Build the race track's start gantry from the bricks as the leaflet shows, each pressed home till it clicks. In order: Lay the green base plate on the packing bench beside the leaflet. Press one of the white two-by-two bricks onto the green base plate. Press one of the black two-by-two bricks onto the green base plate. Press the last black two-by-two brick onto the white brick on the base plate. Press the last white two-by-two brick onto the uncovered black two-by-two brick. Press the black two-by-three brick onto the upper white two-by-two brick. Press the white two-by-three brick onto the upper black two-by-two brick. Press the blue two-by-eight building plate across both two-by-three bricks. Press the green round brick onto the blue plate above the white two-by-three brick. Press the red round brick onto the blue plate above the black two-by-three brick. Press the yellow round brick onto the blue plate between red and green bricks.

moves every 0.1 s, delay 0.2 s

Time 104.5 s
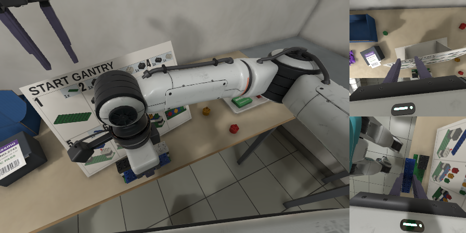C552 R480603286499600500454500589030e552542309 L428550333495600507582500557048e393489263 E494552

L475509508501482501500
L475511508501482501500
L475512509501482501500e494510503
L476514508501482501500e494512504
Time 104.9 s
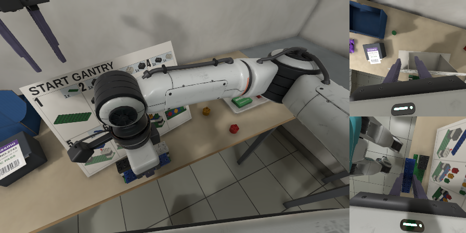C552 R480603286500600500454500589030e552542309 L415555337492599506560500580048e391491263 E494552

L476515508501482501500
L476515508500482501500
L477515507500482501500e495513506
L477517507501482501500e494515506
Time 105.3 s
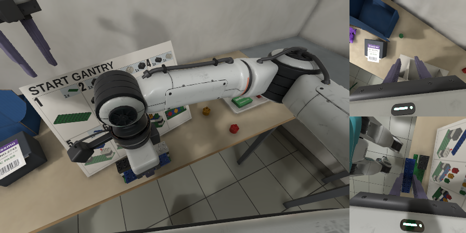C552 R480602286500600500454500589030e552542309 L405561340489599504536500593048e390496265 E494552

L477518507501482501500
L479518506500482501500
L481519506500482501500
L481521506500482501500e498517508
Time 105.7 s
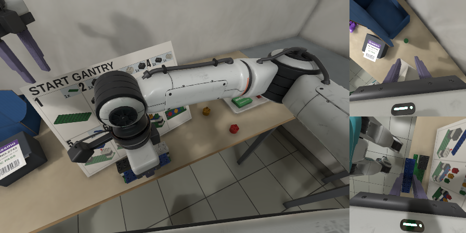C552 R480603286500600500454500589030e552542309 L396568342488599501512500599048e388501268 E494552

L481522505500482501500
L482523505500482501500
L484523505501482502500
L485525504501482502500
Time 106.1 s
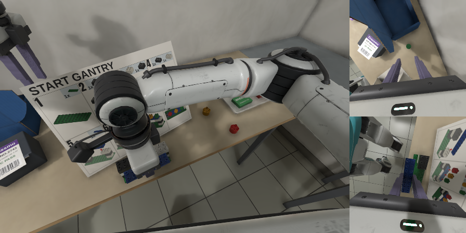C552 R480603286500600500454500589030e552542309 L388578345487599497485501599048e388508272 E494552

L485528502500482501500
L487531502500482501500
L489537500500484501500e499524508
L490541498500486501500
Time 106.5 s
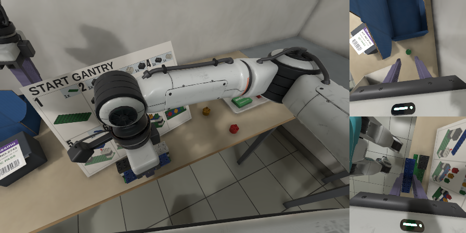C552 R480603286500600500454500589030e552542309 L381590346486599494458500591048e390514276 E494552

L491539497500489501500
L494532497500492501500
L496523497500496500500
L497515498500498500500
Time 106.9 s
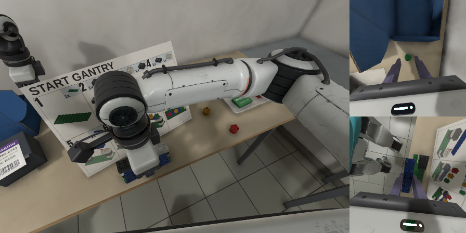C552 R480603286500600500454500589030e552542309 L378608345486599490442500581048e389524278 E494552

L498507499
L500502500
hold
hold
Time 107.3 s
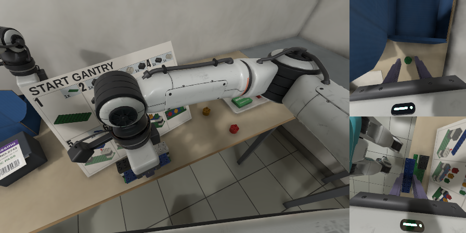C552 R480603286500600500454500589030e552542309 L377611344486599490441500581048e389526278 E494552

R497500505
R494500510
R492499515
R491499517
R492500516501501500500
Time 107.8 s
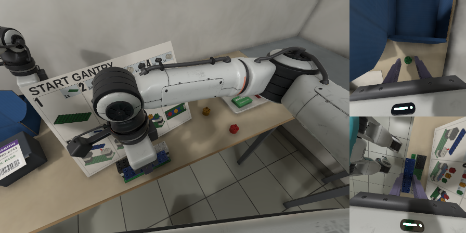C552 R478603290500600499454500589030e551542309 L377611344486599490441500581048e389526278 E494552

R494501513
R496503509
R497504505
hold
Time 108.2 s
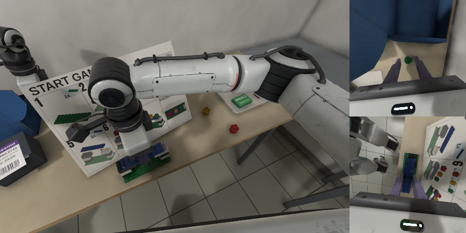C552 R475603296500600500455500589030e549542309 L377611344486599490441500581048e389526278 E494552

hold
R500500500
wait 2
R500500501
hold
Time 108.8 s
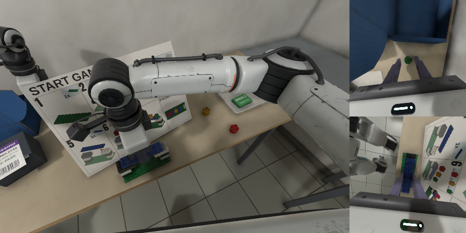C552 R475604296500600500455500589030e549542309 L377611344486599490441500581048e389526278 E494552

hold
hold
R500503500
R500506500
R500507500
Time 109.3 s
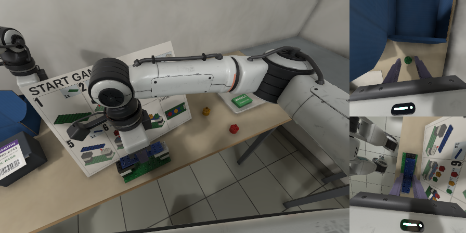C552 R475605297500600500455500589030e549542309 L377611344486599490441500581048e389526278 E494552

R500508500
R500511500
R500513500 L500502501
R500514500499500500500e502503500 L501507502500505500500
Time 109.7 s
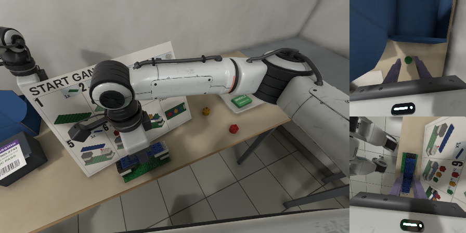C552 R474606297500600501455499589031e549543309 L377611344486599490441500581048e389526278 E494552

R500515500 L502513503500510500500
R500516500 L502517502500508500500
R500515500 L501517502
R500509500 L499514501499501500500
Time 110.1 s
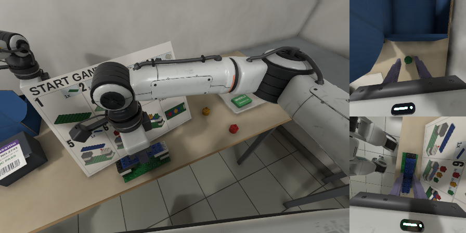C552 R474606297500600501455499589030e548542309 L378615345485599492449499586048e389528279 E494552

R500503500 L499510501
R500501500 L500505501
hold
hold
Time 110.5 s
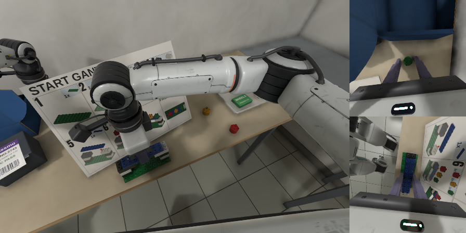C552 R475605297500600500455500589030e549542309 L378619345485598491450500587048e390530279 E494552

L500500500501500500468
hold
hold
hold
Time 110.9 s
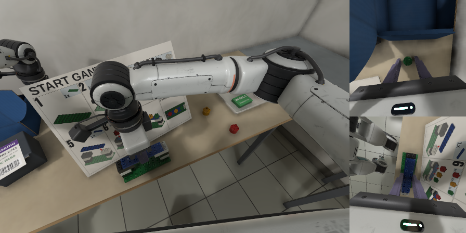C552 R475605297500600500455500589030e549542309 L378619345485599492450499587048e389530279 E494552

hold
hold
hold
hold
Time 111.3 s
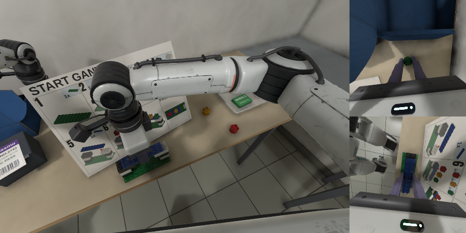C552 R475605297500600500455500589030e549542309 L378619345485599492450499587030e389530279 E494552

R500501500500500500517 L501494501499501500500
L503488501499503500500
L506487502500506500500
L508491502500509500500
L512493502500513499500
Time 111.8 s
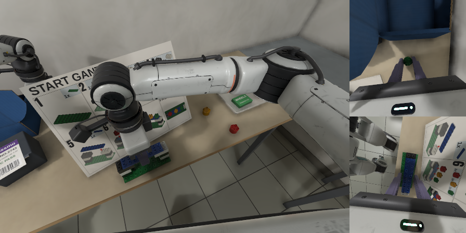C552 R475606297500600500455500589047e549542309 L380615345485599493456500590030e389528279 E494552

R500499500 L515493503500516499500
R500493500 L516492504500517500500
R501485500 L515492504500517500500
R507478503 L514491503500518500500
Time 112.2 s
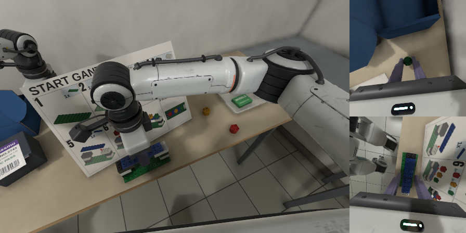C552 R475604297500600500455500589047e549541309 L385612347484599496475500597030e389525278 E494552

R517476507500501500500 L513490503500518499500
R530484512499503500500 L513490503500518499500
R542495517499504500500 L512489502500518500500
R548505518500504500500 L511488502500518500500
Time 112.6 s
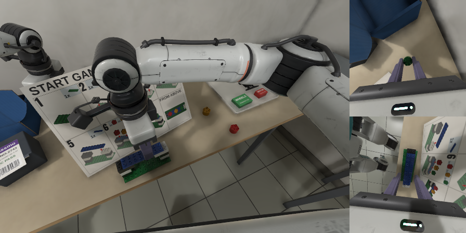C552 R482596300500600500457500590047e556538310 L391608348484599500503500600030e388522277 E494552

R548509518500504499500 L511488502500518500500
R547510519500504499500 L510487502500518500500e499490496
R546511519500504499500 L510486502500518500500
R547511518500504499500 L511483501500518500500
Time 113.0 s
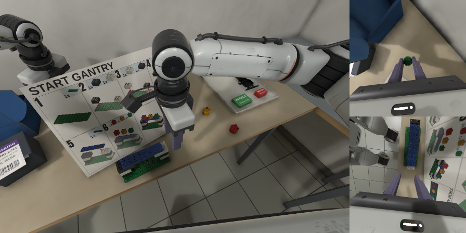C552 R503598308499600500462500593047e578540307 L396603349484599505530500595030e387519275 E494552

R547511518500504500500e542500483 L511480500500517500500
R547511519500505500500 L512473500500517500500
R547510519500505499500 L515468499500518500500
R547511519500504499500 L516465497499518500500
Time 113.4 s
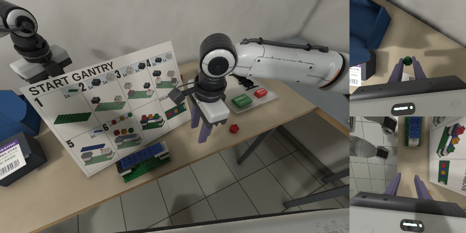C552 R526604317499600500469500595047e597541300 L402591349486599510558500582030e386515273 E494552

R546511519500504500500 L516465496499518499500
R544510517500504500500 L517465495500518499500
R539508516500504499500 L517465494500518500500
R533507513500504499500 L518464492500518500500
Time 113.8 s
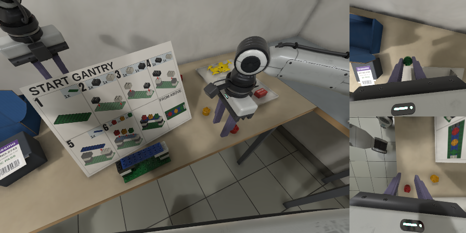C552 R546608325499600500475500597047e611542290 L409576347490599513578500563030e386509270 E494552

R527507511500504500500 L520464491500518500500
R519505508501503500500 L521465489499518500500
R512502505501502499500 L522466487499518500500e504484494
R506501502500501499500 L522468486500518500500
